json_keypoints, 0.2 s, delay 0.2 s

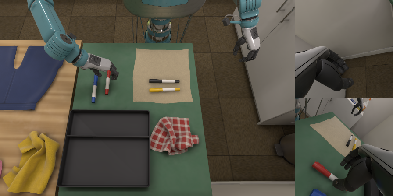R 424 -254 57, 0 0 -100, 7 100 0, 40, tips 15 19 124, 21 74 125, 4 75 126. L 339 330 66, 2 -3 -100, -82 -58 0, 25, tips 15 -27 125, 22 -66 125, 5 -67 126. Base. Camera 795 -90 699, -38 1 -93, 2 100 1
{"right": {"points": [423.6, -253.6, 176.9, 421.8, -283.6, 56.9, 426.3, -223.7, 56.9], "thumb": [15.2, 19.4, 124.4], "index": [21.0, 74.4, 125.5], "middle": [3.7, 74.6, 125.5]}, "left": {"points": [336.7, 333.4, 186.2, 320.4, 317.2, 66.3, 357.2, 343.1, 66.2], "thumb": [15.4, -26.9, 124.5], "index": [21.5, -66.4, 125.2], "middle": [4.5, -67.3, 125.7]}, "base": [0.0, 0.0, 0.000]}

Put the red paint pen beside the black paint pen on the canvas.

{"right": {"points": [424.6, -253.4, 152.1, 423.5, -277.7, 32.1, 426.6, -229.0, 32.1], "thumb": [15.3, 28.7, 123.1], "index": [20.9, 67.6, 124.5], "middle": [3.8, 70.1, 124.7]}, "left": {"points": [336.6, 333.2, 186.2, 320.6, 317.2, 66.2, 357.1, 343.1, 66.3], "thumb": [15.5, -27.0, 124.5], "index": [21.5, -65.8, 125.1], "middle": [4.6, -67.3, 125.7]}, "base": [0.0, -0.1, 0.000]}
